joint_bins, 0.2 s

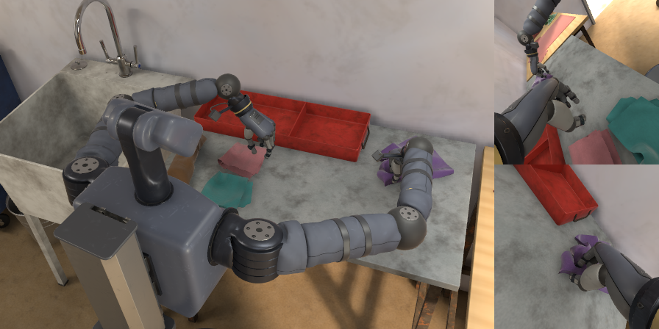R joints 78 50 -84 62 98 -51 -24, 676 -361 26, -3 -2 -100, 87 50 -3, 0, tips 16 39 123, 16 55 124, 7 45 63, -10 43 56, -22 42 51. L joints 82 29 -76 92 103 -68 -33, 510 6 128, 0 0 -100, 4 100 0, 14, tips 15 -26 124, 15 -67 125, 7 -44 75, -10 -40 66, -21 -39 60. Torso joints 607. Base. Camera -476 -555 1141, 62 38 -68, 48 -88 -6

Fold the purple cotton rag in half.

127 141 126 151 120 132 143 0 128 128 128 128 128 128 128 128 128 128 128 128 128 128 128 128 128 128 128 128 128 128 38 128 128 128 128 128 128 128 128 128 128 128 128 128 128 128 128 128 128 128
